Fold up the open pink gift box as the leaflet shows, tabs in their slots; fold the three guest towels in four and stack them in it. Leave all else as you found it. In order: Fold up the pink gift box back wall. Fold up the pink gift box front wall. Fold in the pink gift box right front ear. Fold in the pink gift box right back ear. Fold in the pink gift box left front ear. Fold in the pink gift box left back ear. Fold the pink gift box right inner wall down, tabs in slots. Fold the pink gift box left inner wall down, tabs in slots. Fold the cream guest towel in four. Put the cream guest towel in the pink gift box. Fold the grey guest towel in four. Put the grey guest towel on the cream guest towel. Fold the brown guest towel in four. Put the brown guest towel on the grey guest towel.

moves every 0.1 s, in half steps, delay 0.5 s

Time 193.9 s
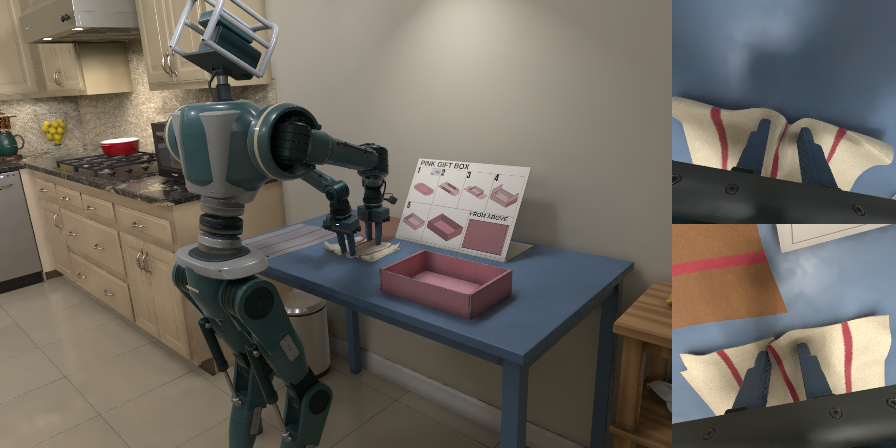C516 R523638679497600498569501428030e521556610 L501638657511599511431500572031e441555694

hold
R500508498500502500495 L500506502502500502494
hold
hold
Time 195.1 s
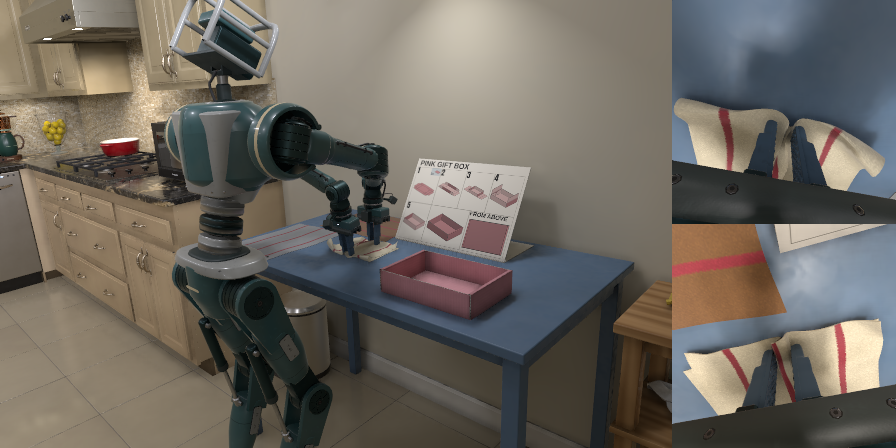C516 R523638679497600497569500427017e521556610 L501638657511599512431499572017e441555693

hold
R500506500500500500495 L498506502500498500497
hold
R498506500500498500504
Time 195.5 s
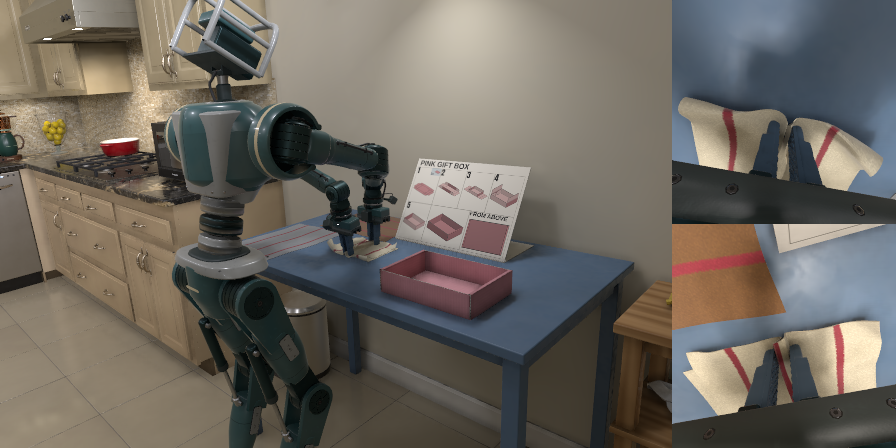C516 R523638679498600498569500427014e522556610 L501638657511599512431499573012e441555693

L500506502500500502500
R500506500500500502490 L500504502500500502497
hold
R500506500500500502494
R500506500500500500500
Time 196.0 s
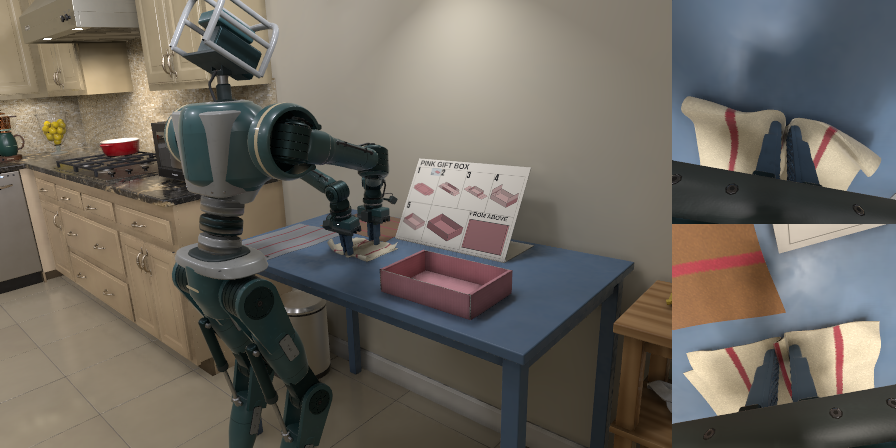C516 R523638679498600498569500428013e522556610 L501638657511599512431499572008e441555694

R498504500500500500494
L498504502500500500490
hold
R500504500
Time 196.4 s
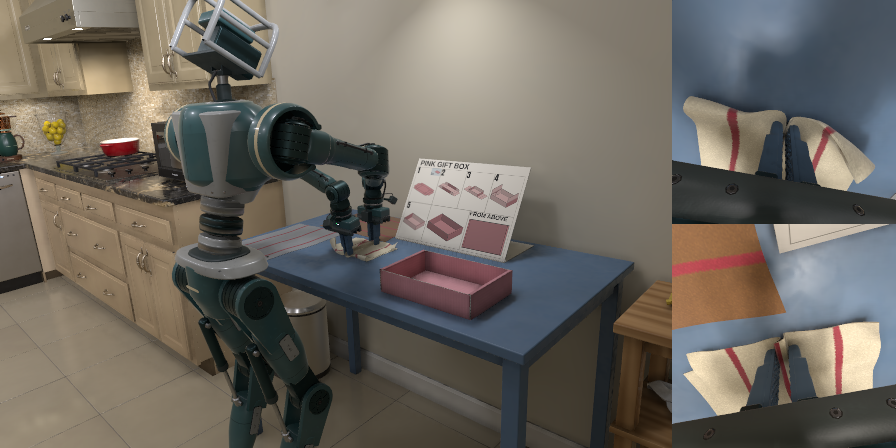C516 R523638679497600498569500428012e522556610 L501638657511599511431499572006e441555694

hold
hold
hold
R500502500 L500502502
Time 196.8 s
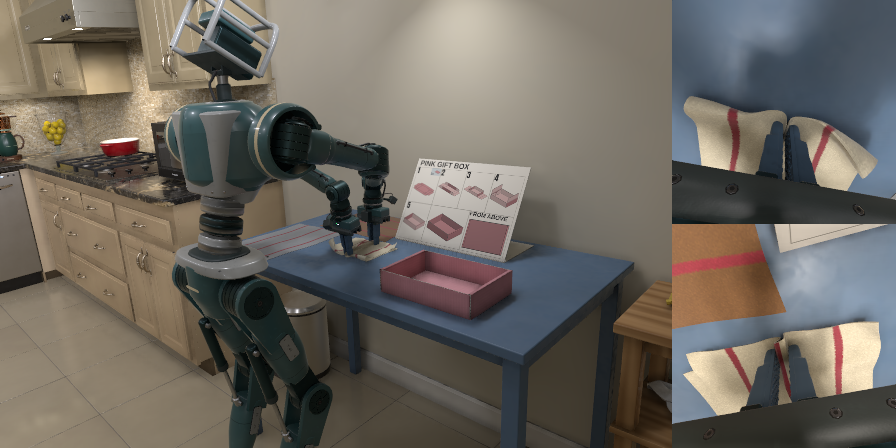C516 R523638679498600498569500428012e522556610 L501638657511599511431500572005e441555694

R500500500 L500500502
hold
hold
hold
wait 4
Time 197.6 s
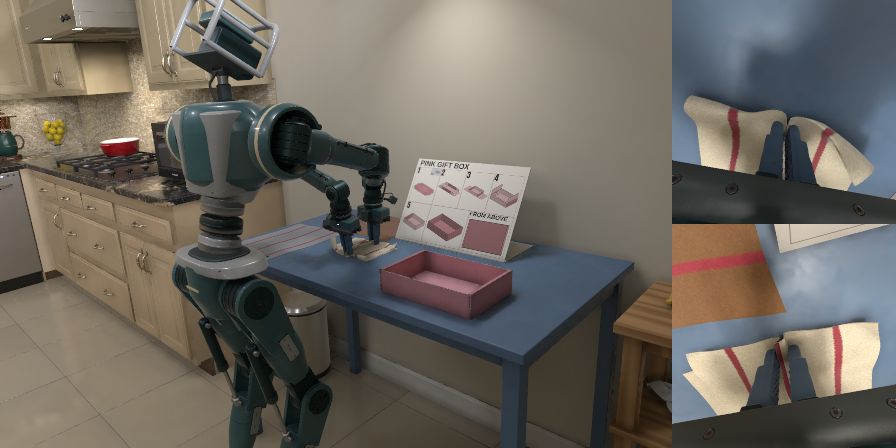C516 R523638679497600498569500428012e522556610 L501638657511599511431499572005e441555694

R500500500 L500500500
R500492500 L500492500
R500484500 L498484500
R500480500 L500480500
R500480500 L500478500
R500470500 L500468500
R500460500e514470498 L500460500e503472506
R500454500 L500454500
R500454500 L498454500
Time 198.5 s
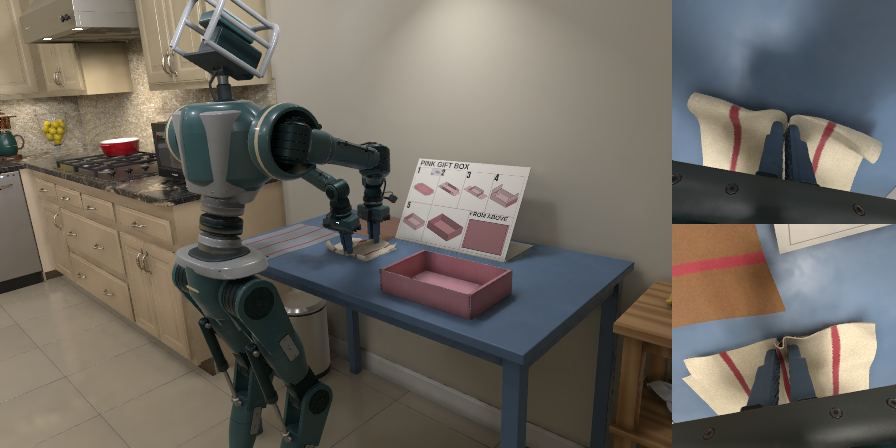C516 R523635679497600498569500428011e523554609 L501635657511599511431499572005e441554694

R500454500 L500454500
R500454500 L500456500
R498458498 L498458498500500502500
R497460496498500502500 L495460495499500504500
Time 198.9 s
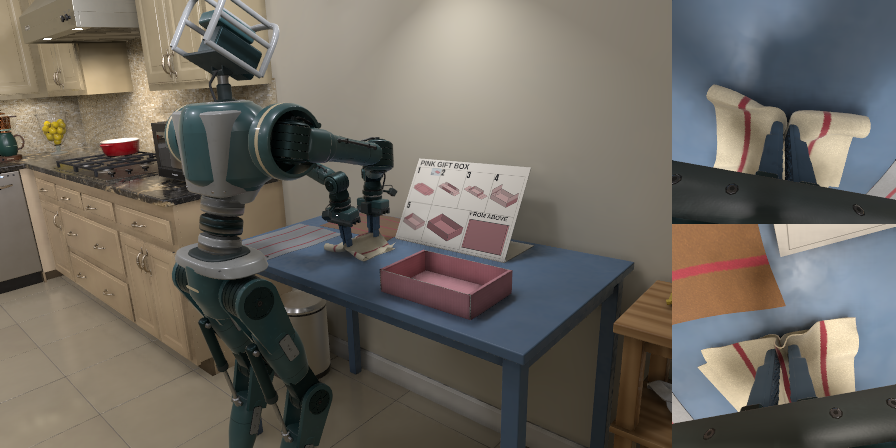C516 R523628679498600498569500428011e526549608 L501629657511599512431499572005e441549696

R495462495 L495462495497500504500
R495462495 L495462495
R495462495 L495462495498500502500e499476504
R495464495498502502500 L495464495
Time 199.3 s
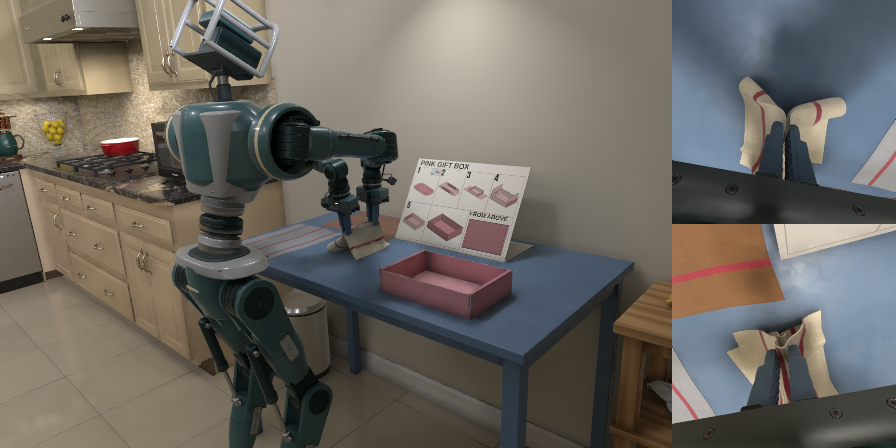C516 R523618679497600498569500428011e529544607 L501619657511599511431499572005e440544698

R497478496 L496478497500500502500
hold
hold
hold
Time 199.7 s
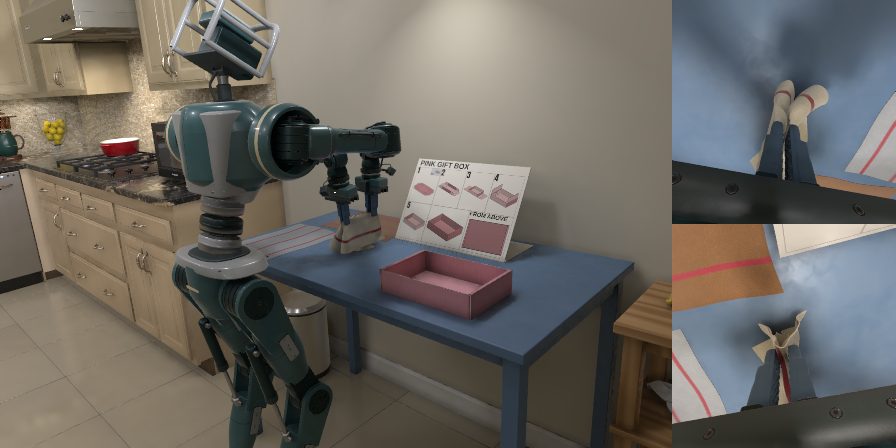C516 R522609677497600497569500428011e531539605 L500609656509599510431499572005e440540699

hold
hold
hold
hold
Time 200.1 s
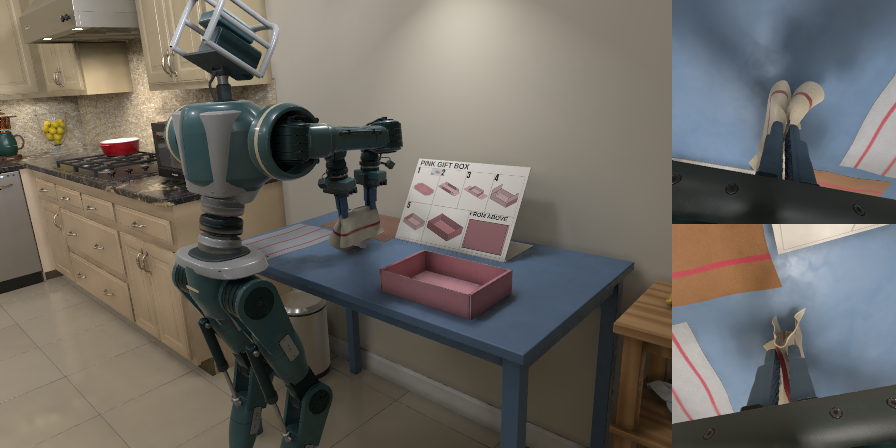C516 R522606677496600496569500427011e531538605 L499606656508599510431499572005e440538699

hold
hold
R501486490500512500500e510486489 L492486501498514500500
R502474482500526500500e517476480 L484472502498528502500
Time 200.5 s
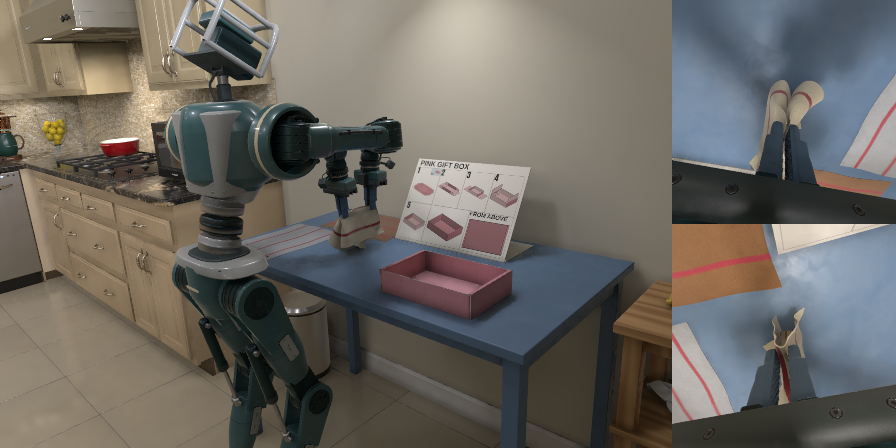C516 R522606677496600496569500427011e531538605 L499606656508599510431499572005e440538699

R503466476500532502500 L481466506500532502500
R501468476500532502500 L481468506500532502500
R499468476498532502500 L483468506498532502500
R499468476498532502500 L483468506498532502500
R499468474500532502500 L485468506500532500500
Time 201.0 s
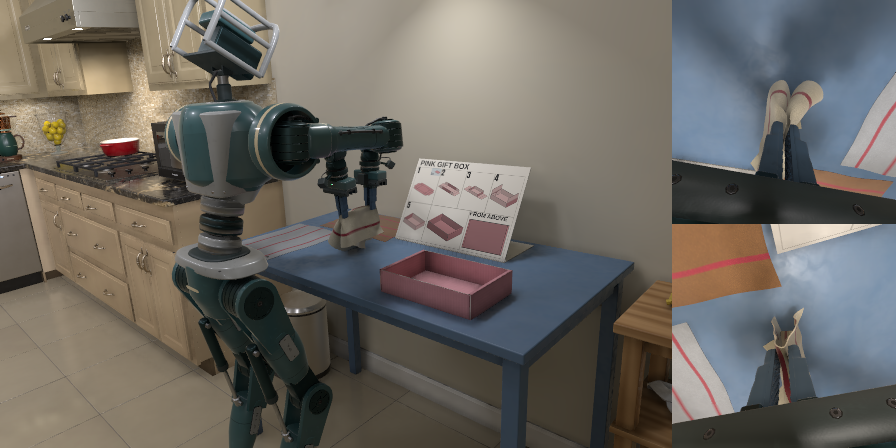C516 R522603675496600497562500421012e533536603 L497604656509599508438499579005e438536701

R497468473500532502500 L485470506500532500500
R495468475500532502500 L487470508500532502500
R495468475498532502500 L489468509500532502500e485476508
R495468473498532502500 L489468509500532502500
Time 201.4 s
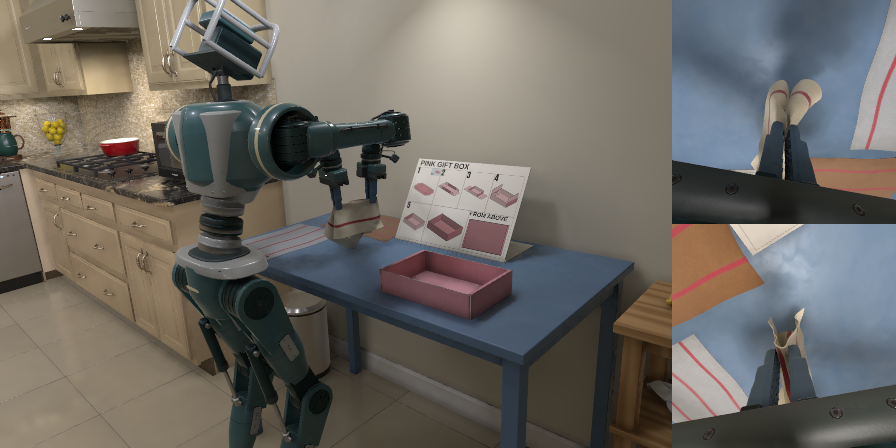C516 R522597670494600497544500410012e537532598 L494597657509599505456499590005e434533704

R494468473500532500500e512476469 L489468507500532502500
R492470473500532502500e510474473 L491468507500532502500
R492470473500532502500e510480471 L491470507500532502500
R490478472500532502500 L493478509500534502500
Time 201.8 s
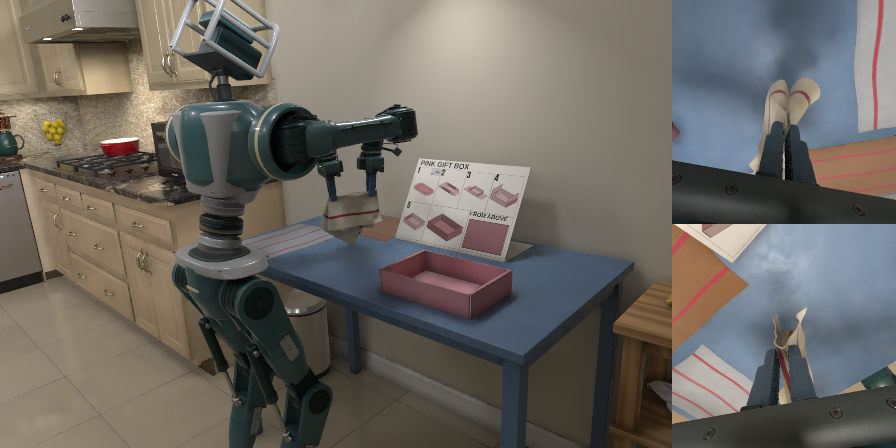C516 R521589664492600499518500402012e540528591 L491590658510600503482499598005e430529706

R489488474500532502500 L495488507500534502500
R487496474500532502500 L495496507500532502500
R487500474500532502500 L495500507500532500500
R485500474500532502500 L497500508502532500500
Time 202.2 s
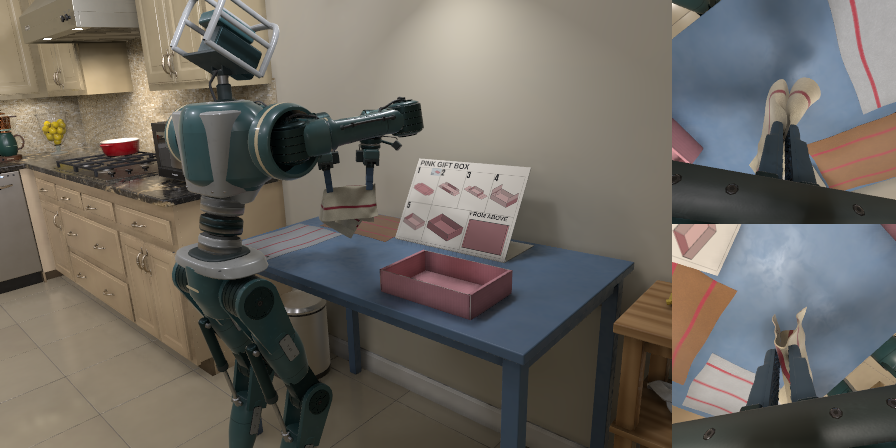C516 R520583659491600501497500400012e543524585 L489584660509600501503499600005e427525708

R485500474500532502500 L499500506502532500500
R485500476500532500500 L499500506500532502500
R483500476500532500500e503486480 L499500506500532502500
R481500475500532502500 L501500506500532500500
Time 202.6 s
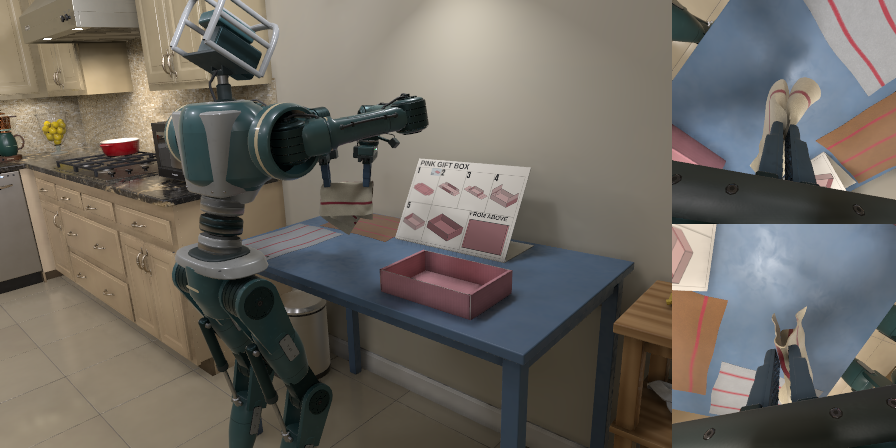C516 R517581653490599503473500404012e545523579 L488581661507600499527499596005e425525709

R481500475500532502500 L501500504502532500500
R481500477502532502500 L502500502502532500500e502494498
R480502481502530502500 L504500503500530502500
R485514490503518504500 L502500502500518500500
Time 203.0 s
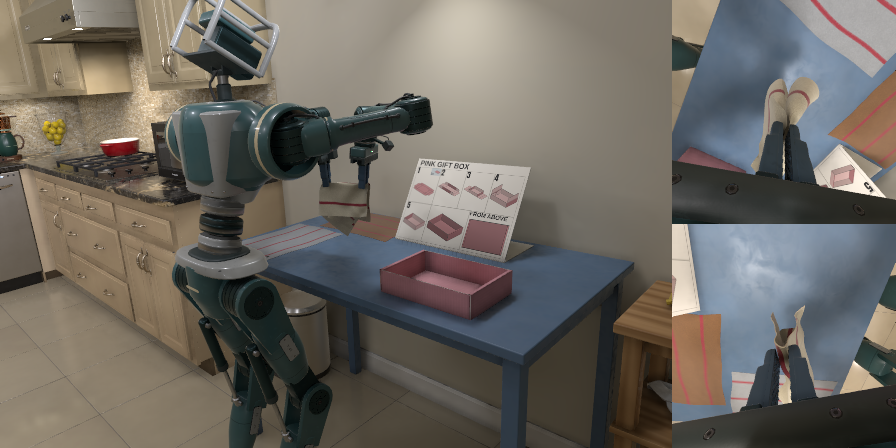C516 R514581648491599506451500413012e546522574 L487581663506600497549499587005e424526709

R490528503509506509500 L500500500500506500500
R491534509514500516500
R491532509521500521500
R491530509525500522500
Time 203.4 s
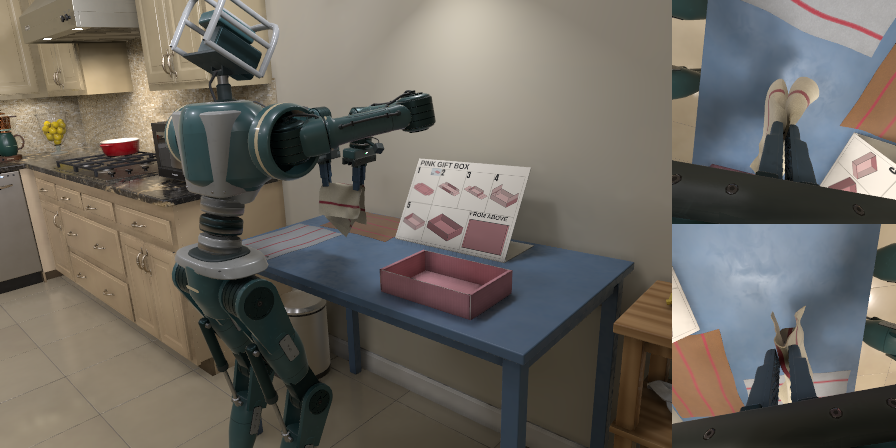C516 R510581643491599509431500427012e547521570 L487581664505600497568499573005e424526709

R489528511525500522500
R486528514523500523500
R486526514523500523500
R486524516523500523500
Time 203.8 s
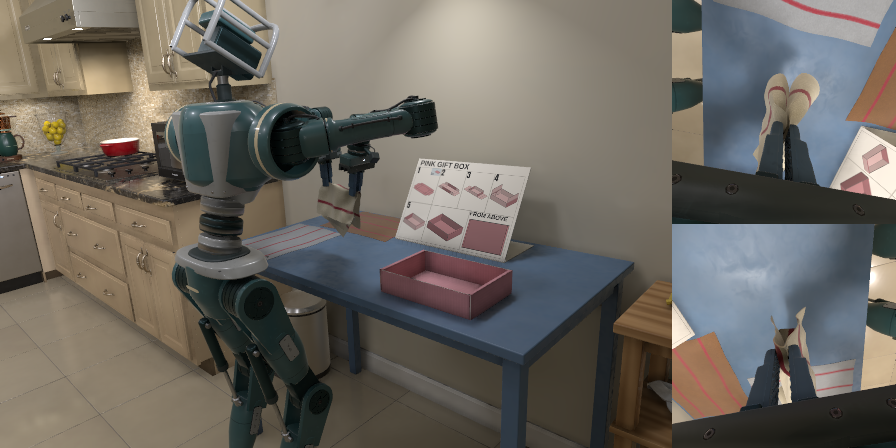C516 R508587643483597517428499431012e548527564 L488581664504600497572499569005e424526709

R484522516525500522500e495536475
R484522516525500522500e495532475
R484520516523500521500
R483518518521500521500
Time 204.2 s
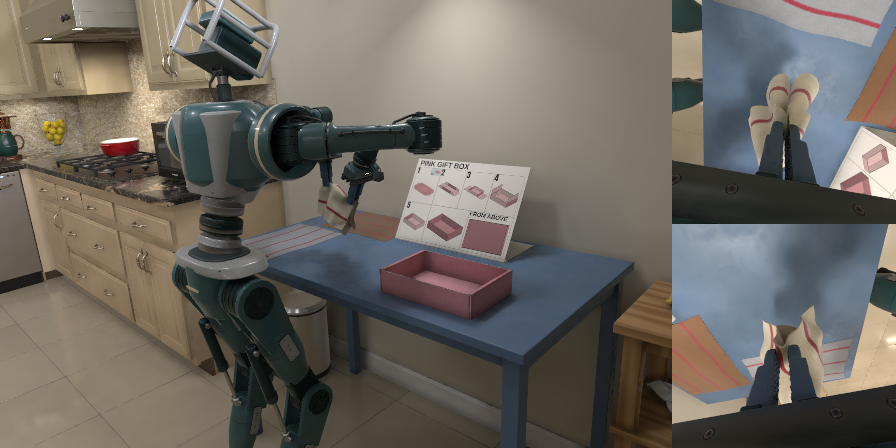C516 R505594646465587535428499431012e548536556 L488581664504600497572499569005e424526709

R484514516520500519500
R490508511513502512500
hold
hold
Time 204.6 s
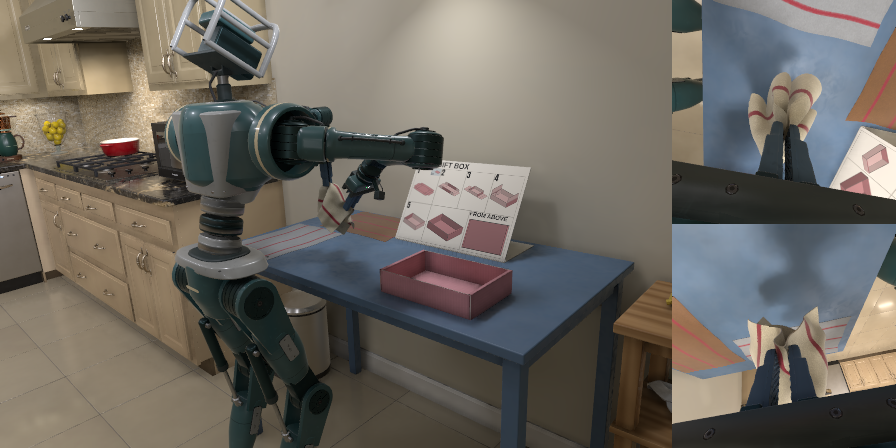C516 R502598649454574548428500431012e547544551 L488581664504600497572499569005e424526709

hold
hold
hold
hold
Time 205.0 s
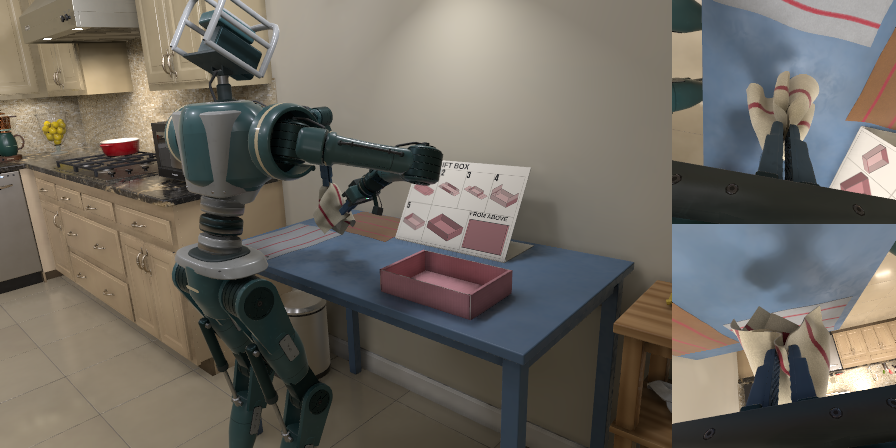C516 R499600652446563556428500431012e546550550 L488581664504600497572499569005e424526709

hold
hold
hold
hold
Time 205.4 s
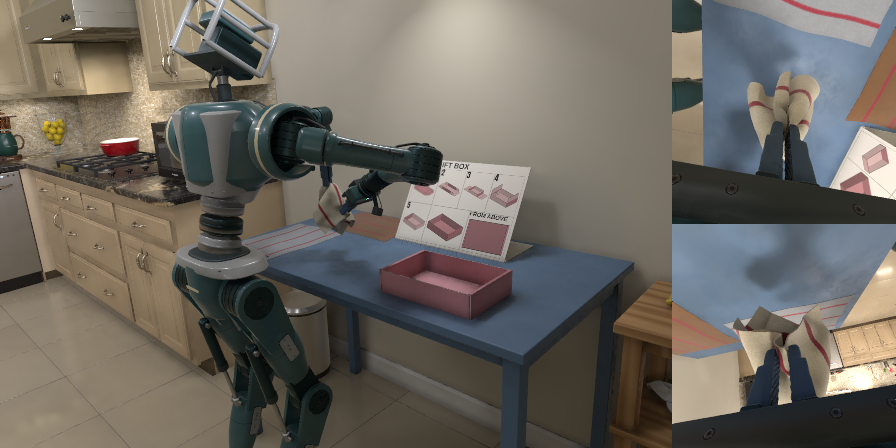C516 R499600652446563556427500431012e546550550 L488581664504600497572499569005e424526709

hold
hold
hold
hold
